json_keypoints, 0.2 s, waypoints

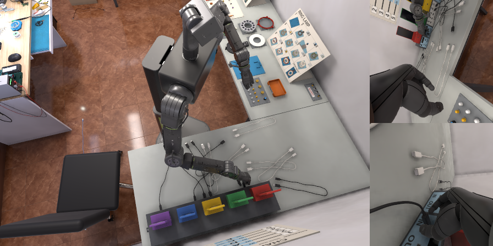R 527 -292 825, 37 -45 -81, 75 66 -2, 15, tips 14 20 104, 13 59 105, 5 36 60, -8 34 52, -18 33 47. L 336 257 968, 39 18 -90, -42 91 0, 16, tips 13 -19 105, 13 -59 105, 5 -36 62, -8 -34 55, -18 -33 50. Base. Camera 278 -554 2103, -16 34 -93, 91 40 -1
{"right": {"points": [482.4, -238.7, 922.5, 513.6, -303.9, 825.1, 539.9, -280.8, 824.4], "thumb": [13.7, 20.1, 104.4], "index": [12.9, 59.3, 105.1], "middle": [5.4, 36.3, 59.8], "ring": [-8.2, 33.9, 52.5], "little": [-18.0, 32.7, 47.2]}, "left": {"points": [289.7, 234.6, 1076.6, 328.5, 272.7, 968.1, 343.7, 240.3, 968.1], "thumb": [12.9, -19.4, 104.8], "index": [12.8, -59.1, 105.4], "middle": [5.2, -36.4, 62.1], "ring": [-8.2, -33.9, 55.2], "little": [-18.0, -33.2, 50.1]}, "base": [0.0, 0.0, 0.000]}

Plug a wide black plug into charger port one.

{"right": {"points": [481.0, -236.8, 925.2, 511.8, -302.3, 827.8, 538.8, -278.8, 827.1], "thumb": [13.4, 19.8, 104.4], "index": [12.9, 59.1, 105.1], "middle": [4.8, 36.5, 61.3], "ring": [-8.2, 33.9, 54.9], "little": [-17.4, 32.4, 49.0]}, "left": {"points": [289.9, 234.5, 1076.4, 328.7, 272.7, 968.0, 344.0, 240.4, 968.0], "index": [12.5, -58.7, 105.0], "middle": [4.8, -36.7, 61.7], "ring": [-8.3, -33.8, 55.1], "little": [-17.8, -33.2, 49.6]}, "base": [0.2, -0.3, 0.000]}
